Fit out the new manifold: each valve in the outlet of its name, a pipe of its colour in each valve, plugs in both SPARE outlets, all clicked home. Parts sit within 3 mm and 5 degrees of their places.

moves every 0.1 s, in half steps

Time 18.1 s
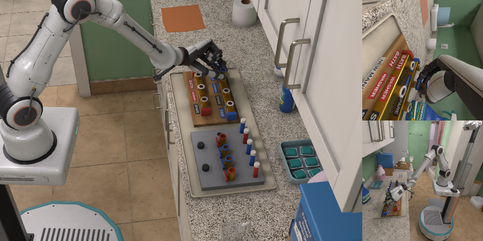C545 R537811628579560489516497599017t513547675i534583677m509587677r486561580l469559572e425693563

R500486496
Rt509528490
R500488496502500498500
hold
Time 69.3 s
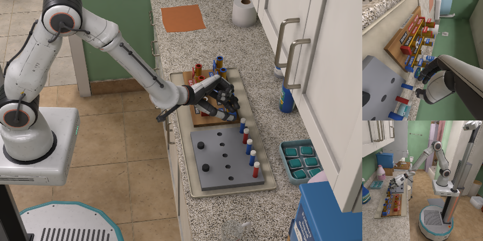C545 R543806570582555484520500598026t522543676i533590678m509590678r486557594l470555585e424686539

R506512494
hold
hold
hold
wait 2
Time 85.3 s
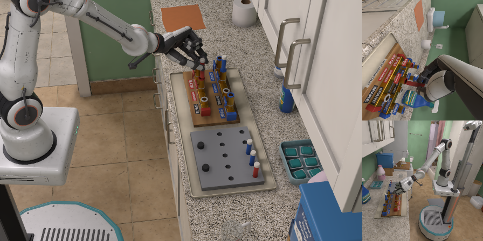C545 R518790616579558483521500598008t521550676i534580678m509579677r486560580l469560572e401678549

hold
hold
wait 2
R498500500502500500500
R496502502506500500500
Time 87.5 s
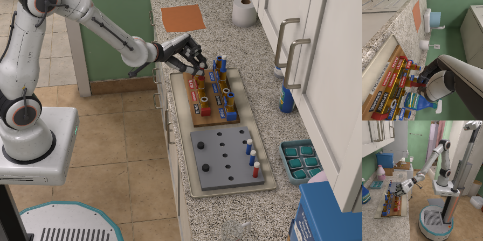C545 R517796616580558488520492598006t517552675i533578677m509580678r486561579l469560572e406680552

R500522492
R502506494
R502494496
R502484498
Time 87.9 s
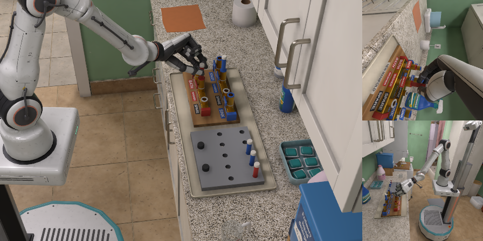C545 R517796616579560487521493598006t518552675i533579678m507580678r486561579l469560572e405680551

R502484498
hold
hold
R502488500t503521493i498489496m500490495
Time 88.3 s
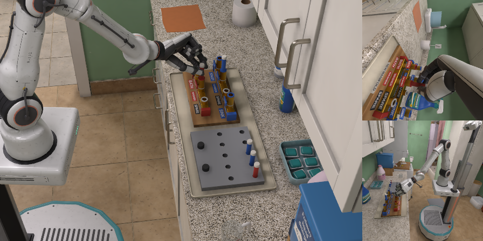C545 R517796616578561487521494598006t519552675i534579678m508580678r486561579l469560572e405679551

R502490500t499500500i500499500m500499500
Rt500499500i500501500m500501500
R500492498t499499500i499502500m500502500
R500496498t499499499i499502499m500502499
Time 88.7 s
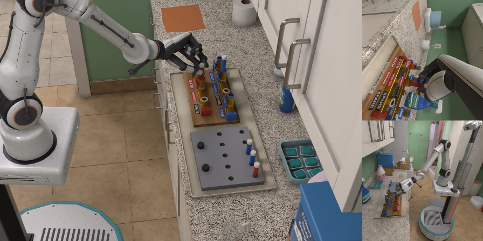C545 R517795616579560487521494598012t520549676i534582678m508582678r486561579l469560572e405679551

Rt499499499i500502499m500502499
Rt501493500i500509500m500508500r500498505l501497503
Ri500508500l500498504
Rt502496501i500505500m501505500r500496506l501497508
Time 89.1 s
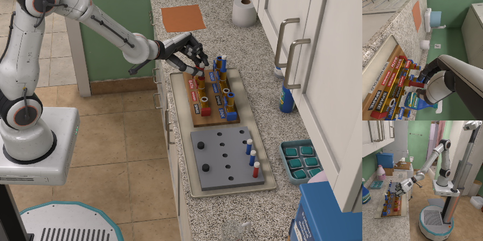C545 R517795616579560487521494598026t520542676i533590678m508589678r486559584l469557576e405679551

Rt501500501r500499508l501499505
Rr500499506
Rr500501505l500500502
Rr500500503l500500502
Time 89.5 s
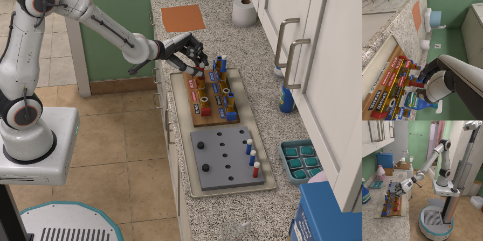C545 R517795616579560487521494598026t521543677i534590678m509590678r486557592l469556581e405679551

Rr500500503l500500502
R492492500l501500502
R482480502l501500502
R472458500
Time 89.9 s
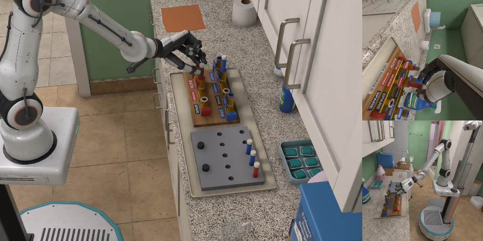C545 R515792617579560487521494598026t521543677i534590678m509590678r486557594l470556584e403678550

R468434494l500499501
R484434472
R514456436498500500500
R538484410
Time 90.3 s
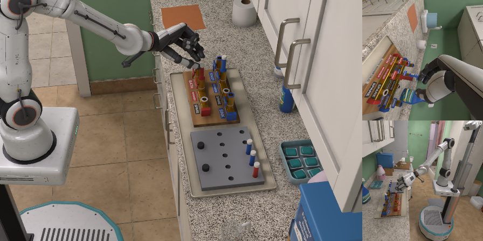C545 R514781608579559487520494598026t521543677i534590678m509590678r486557594l469555584e393675542

R546500402498502498500
R544512402496502498500l501500500
R544520404
R545524402496502498500
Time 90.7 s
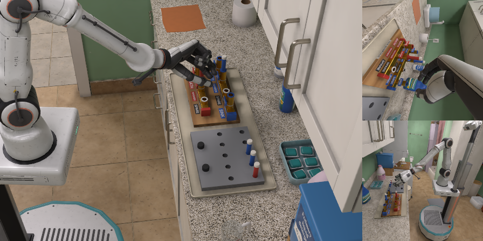C545 R524785587580559486521496598026t521543677i534590678m509590678r486557594l470555584e396675539

R543526406496502496500
R542530408496500496500
R542532410496500496500
R544536408496502498500
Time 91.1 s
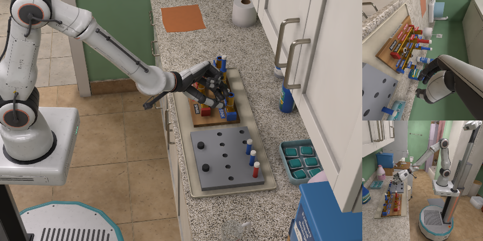C545 R534792567581556485520498598026t521543677i534590678m509590678r486557594l470555584e405677536

R542540412496502498500
R542542416496502498500
R542548418496502498500
R538550432
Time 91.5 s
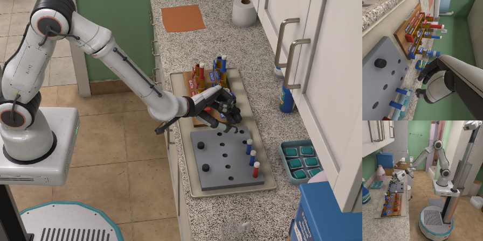C545 R544802549581556483521500598026t521543677i534590678m509590678r486557594l470555584e419683531

R528544454
R516532474
R508516490
R504506498
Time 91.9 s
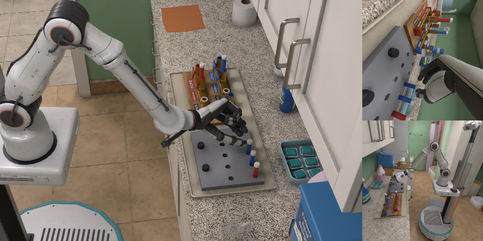C545 R548808544581555483521500598026t521543677i534590678m509590678r486557594l470555584e427688528

hold
hold
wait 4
R498496500
hold
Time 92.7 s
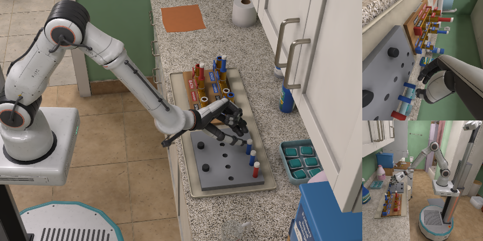C545 R548808545581555482521500598026t521543677i534590678m509590678r486557594l470555584e427688528

hold
hold
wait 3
R510516496
R522534494
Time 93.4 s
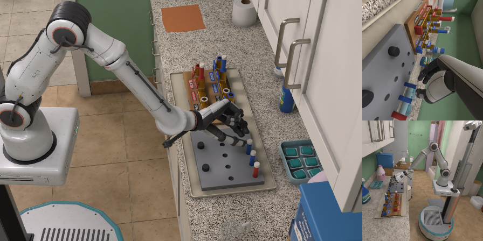C545 R550810544581555482521500598026t521543677i534590678m509590678r486557594l470555584e428689528

R530542492
R528534492t500504500i500499501m500498501
R518524494t500506500i500496501m500496501
R506512498t500506500i500495500m500495500
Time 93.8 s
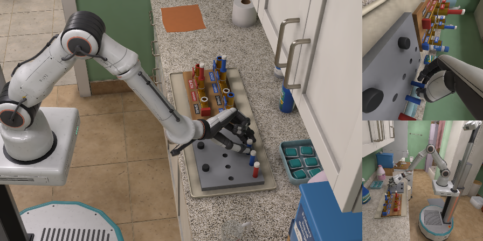C545 R555818543581555482521500598018t521547677i534588679m509587679r486557594l470555584e436695527

R500502500t500505500i500493500m500494500
Rt500505500i500494500m500494500
Rt500505500i500494500m500494500
Rt500502499i500497499m500498499
